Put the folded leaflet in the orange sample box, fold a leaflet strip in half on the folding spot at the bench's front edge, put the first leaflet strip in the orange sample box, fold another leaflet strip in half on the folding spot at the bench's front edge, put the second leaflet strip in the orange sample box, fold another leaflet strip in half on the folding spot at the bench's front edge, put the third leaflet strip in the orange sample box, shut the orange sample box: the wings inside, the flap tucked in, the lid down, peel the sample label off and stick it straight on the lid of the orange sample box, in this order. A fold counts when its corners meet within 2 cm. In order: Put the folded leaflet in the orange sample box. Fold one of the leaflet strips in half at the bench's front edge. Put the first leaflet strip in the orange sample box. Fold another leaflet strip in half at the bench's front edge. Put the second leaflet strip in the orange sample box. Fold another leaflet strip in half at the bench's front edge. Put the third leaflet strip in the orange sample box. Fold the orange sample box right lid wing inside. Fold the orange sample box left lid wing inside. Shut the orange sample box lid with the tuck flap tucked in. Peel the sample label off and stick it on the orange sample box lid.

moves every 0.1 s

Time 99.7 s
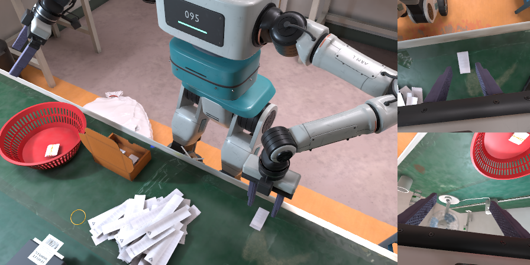C548 R362652461431570480528500404128e397615548 L545704364500600500586500449056e616623384

hold
hold
L500511500500500500490
L500522500
L500525499500501500500
L501523499
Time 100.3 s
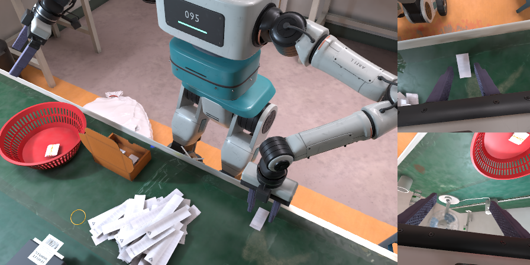C548 R362652461431570480528500404128e397615548 L546713364500600501586500448046e615625384

L500519500
L500515500
L500508500
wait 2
L500500500500500500481
hold
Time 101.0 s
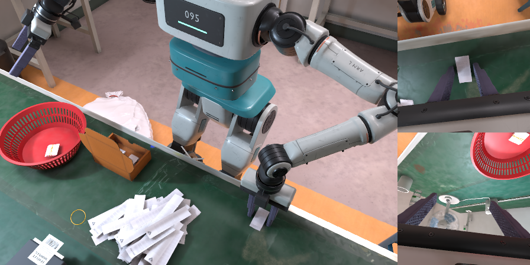C548 R362652461431570480528500404128e397615548 L546718364500600500586500449046e614627383

hold
hold
hold
hold
L500498500500500500497
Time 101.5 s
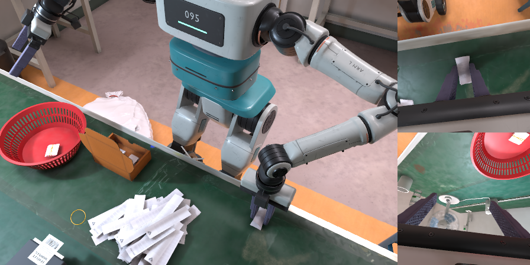C548 R362652461431570480528500404128e397615548 L546718364500600500586500449028e614627383

L500488500
L500477500
L500474500
L500477499
L500487500
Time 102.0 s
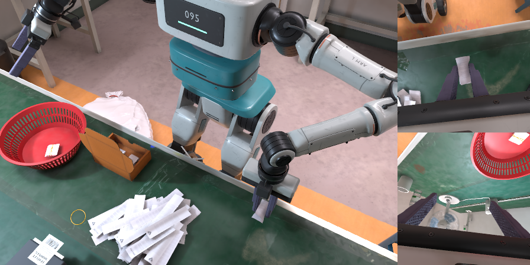C548 R362652461431570480528500404128e397615548 L546707363500600500586500449026e616624384

L500496500
hold
hold
L489499506499500500500
L476497512498500501500e485508488
L464495517498500501500
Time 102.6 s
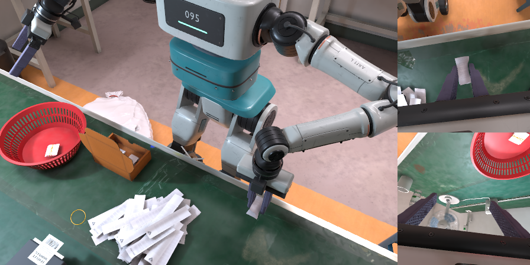C548 R363652461431570480528500404128e397615548 L542706365500600499586500449026e613626382

L458494521498500501500
L455495524498500502500
L454494523498499502500
L454494522498499502500
L455495523498500501500
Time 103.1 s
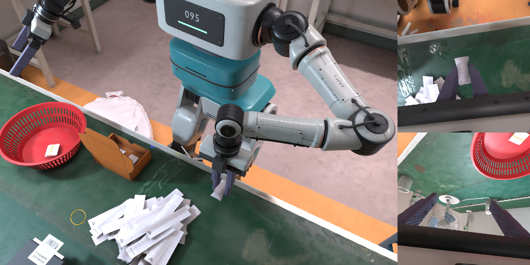C548 R362652461431570480528500404128e397615548 L519703377497600495586500449026e592637371

L455496523498500501500
L454496523498500502500
L454496524
L455497523499500501500
L455498523
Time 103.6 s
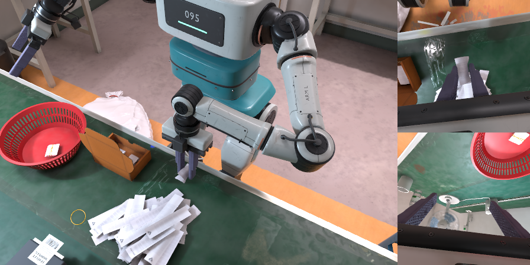C548 R362652461431570480528500404128e397615548 L491701391496600492586500449026e562646367

L454499523e446501505
L455499524e448490505
L455499523e451490509
L455499523
L454500524500500501500
